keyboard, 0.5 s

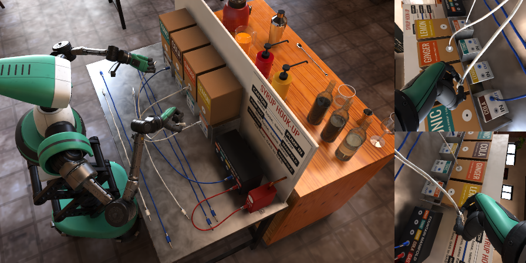R -60 1095 766, 80 60 -4, 3 2 100, 3, tips 20 34 107, 18 59 107, 7 46 62, -11 44 56, -22 42 51. L -238 1191 1205, 52 60 61, -75 -1 66, 3, tips 18 -35 106, 18 -59 108, 7 -45 63, -10 -44 56, -22 -42 50. Base. Camera 2192, 0 83 56, 100 0 0

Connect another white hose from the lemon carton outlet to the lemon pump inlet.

R> a9 f16 w93 i2 q20 j3 x3 L> d26 f43 s5 k3 e20 j1 x3
